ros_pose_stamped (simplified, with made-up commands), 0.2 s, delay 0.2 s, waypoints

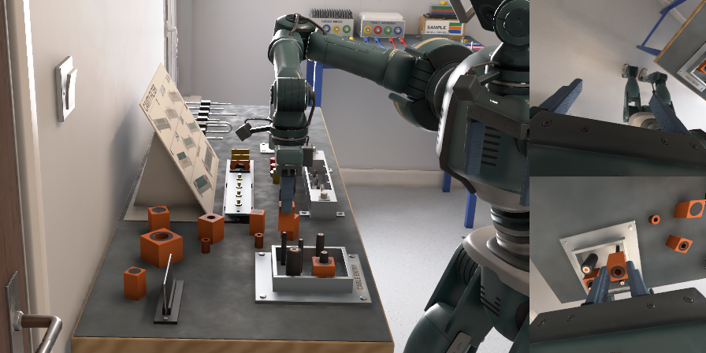R 374 -183 138, 0 0 -100, -34 -94 0, 28. L 283 305 346, 0 0 -100, 0 -100 0, 110. Base. Camera 931 1109 696, -35 -87 -34, -93 36 3
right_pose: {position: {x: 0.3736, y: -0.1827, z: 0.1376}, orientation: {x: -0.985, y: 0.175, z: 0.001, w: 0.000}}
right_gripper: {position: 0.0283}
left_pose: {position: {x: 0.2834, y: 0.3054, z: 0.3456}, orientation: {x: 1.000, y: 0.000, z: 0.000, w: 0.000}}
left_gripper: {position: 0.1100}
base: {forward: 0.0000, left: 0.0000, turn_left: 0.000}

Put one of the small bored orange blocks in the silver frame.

right_pose: {position: {x: 0.3759, y: -0.1842, z: 0.1171}, orientation: {x: -0.985, y: 0.170, z: -0.003, w: 0.000}}
right_gripper: {position: 0.0175}
left_pose: {position: {x: 0.2833, y: 0.3054, z: 0.3457}, orientation: {x: 1.000, y: 0.000, z: 0.000, w: 0.000}}
base: {forward: -0.0005, left: -0.0002, turn_left: 0.000}
